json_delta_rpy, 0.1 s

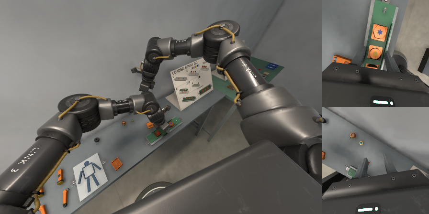R 630 -109 189, 15 27 -95, 86 -51 -1, 43. L 452 -183 31, 9 -30 -95, -96 -28 0, 54. Base. Camera 123 -29 633, 62 -24 -74, -36 -93 0

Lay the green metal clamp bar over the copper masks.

{"left": {"grip": 0.62}}
